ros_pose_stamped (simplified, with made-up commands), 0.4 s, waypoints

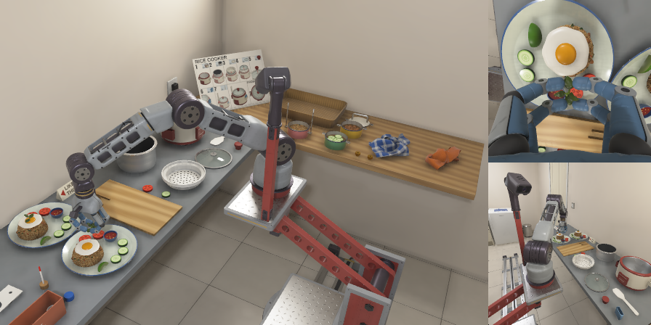R 677 586 92, 0 0 -100, 96 27 0, 10, tips 18 -14 130, 18 12 130, -18 11 130, -18 -11 131. Base. Camera -320 1442 1183, 37 -75 -55, -88 -47 4
pose: {position: {x: 0.6770, y: 0.5856, z: 0.0923}, orientation: {x: -0.604, y: -0.797, z: 0.002, w: 0.000}}
gripper: {position: 0.0098}
thumb: {thumb_x: 0.0183, thumb_y: -0.0138, thumb_z: 0.1302}
index: {index_x: 0.0184, index_y: 0.0120, index_z: 0.1301}
middle: {middle_x: -0.0184, middle_y: 0.0112, middle_z: 0.1305}
ring: {ring_x: -0.0184, ring_y: -0.0114, ring_z: 0.1305}
base: {forward: 0.0000, left: 0.0000, turn_left: 0.000}

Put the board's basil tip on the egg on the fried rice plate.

pose: {position: {x: 0.6643, y: 0.6307, z: 0.0703}, orientation: {x: -0.604, y: -0.797, z: 0.000, w: 0.002}}
gripper: {position: 0.0085}
thumb: {thumb_x: 0.0183, thumb_y: -0.0132, thumb_z: 0.1298}
index: {index_x: 0.0184, index_y: 0.0113, index_z: 0.1297}
middle: {middle_x: -0.0184, middle_y: 0.0094, middle_z: 0.1297}
ring: {ring_x: -0.0184, ring_y: -0.0096, ring_z: 0.1297}
